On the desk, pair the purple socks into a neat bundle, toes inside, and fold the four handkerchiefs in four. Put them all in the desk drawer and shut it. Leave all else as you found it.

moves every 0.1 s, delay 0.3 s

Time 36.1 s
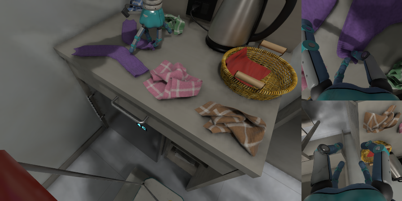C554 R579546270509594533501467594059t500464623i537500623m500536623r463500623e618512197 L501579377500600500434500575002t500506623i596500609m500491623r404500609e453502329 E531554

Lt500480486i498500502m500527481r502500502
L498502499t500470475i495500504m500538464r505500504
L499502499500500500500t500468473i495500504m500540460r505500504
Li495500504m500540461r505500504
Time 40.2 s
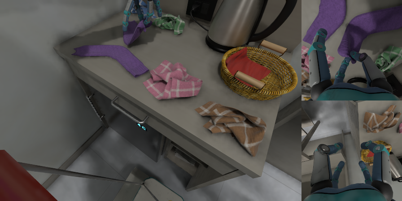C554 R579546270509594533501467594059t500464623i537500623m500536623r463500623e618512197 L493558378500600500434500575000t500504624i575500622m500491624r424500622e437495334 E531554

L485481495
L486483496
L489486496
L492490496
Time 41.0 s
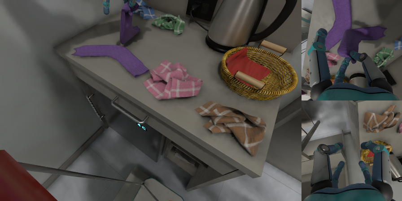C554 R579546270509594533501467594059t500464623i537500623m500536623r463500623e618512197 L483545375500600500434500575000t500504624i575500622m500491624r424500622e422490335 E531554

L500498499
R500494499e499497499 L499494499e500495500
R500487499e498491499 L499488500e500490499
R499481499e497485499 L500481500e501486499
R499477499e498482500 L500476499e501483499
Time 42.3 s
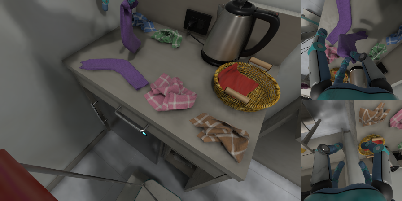C555 R579542268510594532502467594059t500464623i537500623m500536623r463500623e616513195 L484541375500600500435500576000t500504624i575500622m500491624r424500622e423490334 E531554

R499480500e498482500 L500480500e501483499
R500481500e498483499 L500481500e501483499
R500486499e497485497 L499485499e501486498
R500492499e497491497 L499492499e501493498
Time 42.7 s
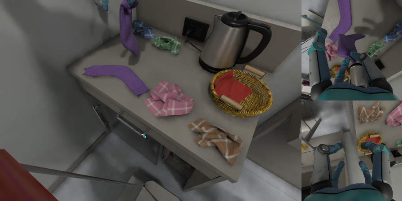C554 R576541269509594533501467594059t500464623i537500623m500536623r463500623e613511197 L479540375500600500434500575000t500504624i575500622m500491624r424500622e419488334 E531554

R499497499
L500499499
hold
hold
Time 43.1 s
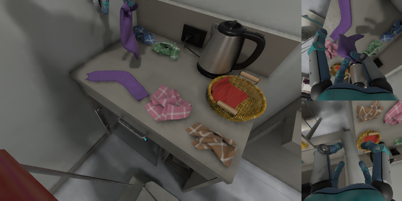C554 R578546266509594533501467594059t500464623i537500623m500536623r463500623e614516192 L482545372500600500434500575000t500504624i575500622m500491624r424500622e423493331 E531554

hold
hold
hold
hold
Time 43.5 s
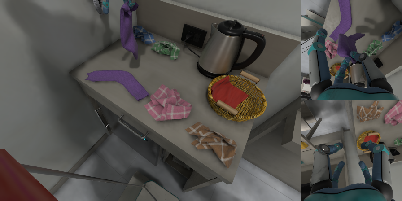C554 R579545266509594532501467594059t500464623i537500623m500536623r463500623e614515192 L483544372500600500435500576000t500504624i575500622m500491624r424500622e424493331 E531554

hold
hold
hold
hold
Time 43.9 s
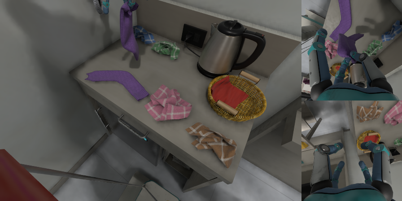C554 R579545266509594533501467594059t500464623i537500623m500536623r463500623e614515192 L483544372500600500435500576000t500504624i575500622m500491624r424500622e424493331 E531554

hold
hold
hold
L499498499500497500500
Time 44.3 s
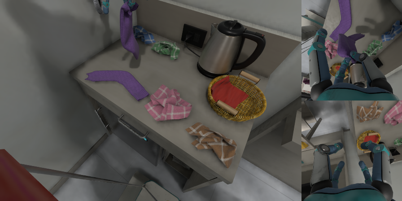C554 R579545266509594533501467594059t500464623i537500623m500536623r463500623e614515192 L483544373500600500435500576000t500504624i575500622m500491624r424500622e424493331 E531554

L499498499500494500500
L499498498500491500500
L498497497500489500500
L498497497500488500500
L498497498500487500500
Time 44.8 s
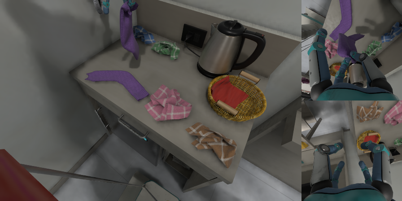C554 R579545266509594533501467594059t500464623i537500623m500536623r463500623e614515192 L483544372500600500431500573000t500504624i575500622m500491624r424500622e423493331 E531554

L498497498500486500500
L498497497500486500500
L497498497500486500500
L497498498500486500500
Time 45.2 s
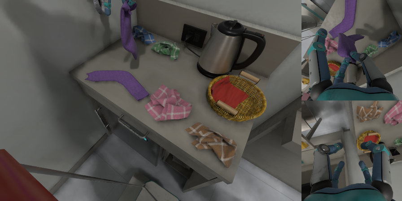C554 R579545266509594533501467594059t500464623i537500623m500536623r463500623e614515192 L483543372500600500421500561000t500504624i575500622m500491624r424500622e423493331 E531554

L497497498500486500500
L498497497500487500500
L497498497500487500500
L497498498500486500500
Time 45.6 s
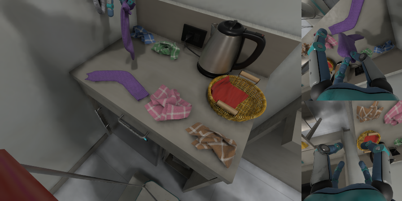C554 R579545266509594533501467594059t500464623i537500623m500536623r463500623e614515192 L482543371500600500408500540000t500504624i575500622m500491624r424500622e422494330 E531554

L497498498500486500500
L497498498500486500500
L497498498500486500500
L497497498500486500500
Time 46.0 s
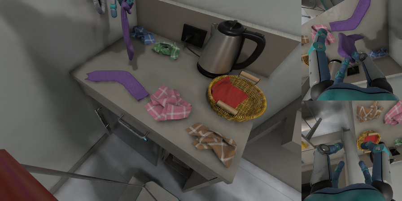C554 R579545266509594533501467594059t500464623i537500623m500536623r463500623e614515192 L481542370500600500402500520000t500504624i575500622m500491624r424500622e421495329 E531554

L497497497500486500500
L497498497500487500500
L497499498500487500500
L497498498500486500500
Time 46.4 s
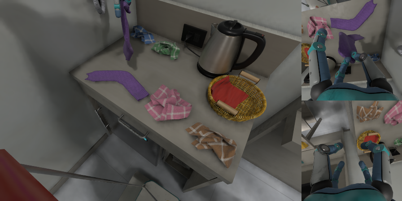C554 R579545266509594533501467594059t500464623i537500623m500536623r463500623e614515192 L479542370500600500400500498000t500504624i575500622m500491624r424500622e420496329 E531554

L497498498500486500500
L497498497501486500500
L496499497501487499500
L496499498502487499500
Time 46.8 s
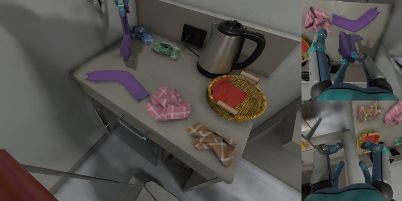C554 R579545266509594533501467594059t500464623i537500623m500536623r463500623e614515192 L478542369500600500403500478000t500504624i575500622m500491624r424500622e419498328 E531554

L497498498504487499500
L497498497505487498500
L496499497506488498500
L495499497506488498500
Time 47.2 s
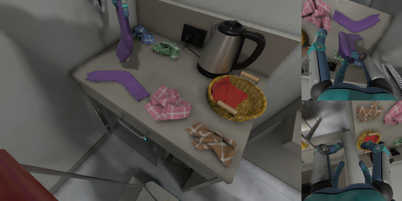C554 R579545266509594533501467594059t500464623i537500623m500536623r463500623e614515192 L477542368501600501408501460000t500504624i575500622m500491624r424500622e417499327 E531554

L496498498505487498500
L496499498505487498500
L496499498506488498500
L496499497506488498500
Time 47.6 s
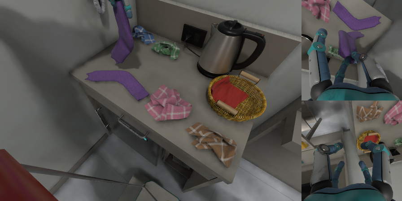C554 R579545266509594533501467594059t500464623i537500623m500536623r463500623e614515192 L475542367502599510419508442000t500504624i575500622m500491624r424500622e413501324 E531554

L496498497506487498500
L496499498505487498500
L496499498505488498500
L495499498506488498500
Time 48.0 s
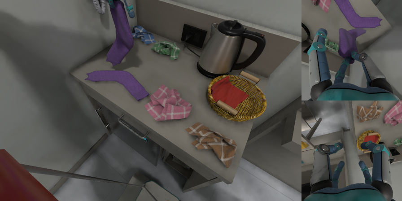C554 R579545266509594532501467594059t500464623i537500623m500536623r463500623e614515192 L474542367503598518431515430000t500504624i575500622m500492624r424500622e410504322 E531554

L495499498506488498500
L496499498505488498500
L496499498505487498500
L495499498506487498500
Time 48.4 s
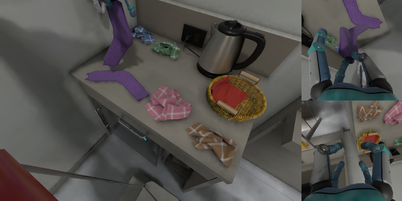C554 R579545266509594532501467594059t500464623i537500623m500536623r463500623e614515192 L472542366501596528448524418000t500504624i575500622m500492624r424500622e408506319 E531554

L495500498506488498500
L495499498505488498500
L495499498505487498500
L495500498506487498500
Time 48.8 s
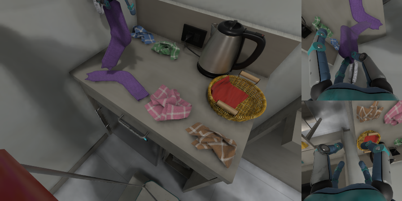C554 R579545266509594532501467594059t500464623i537500623m500536623r463500623e614515192 L470542366498593536466533412000t500504624i575500622m500492624r424500622e407509317 E531554

L495499498506488498500
L495499498505488498500
L495500498505487498500
L495500499506487498500e501504497
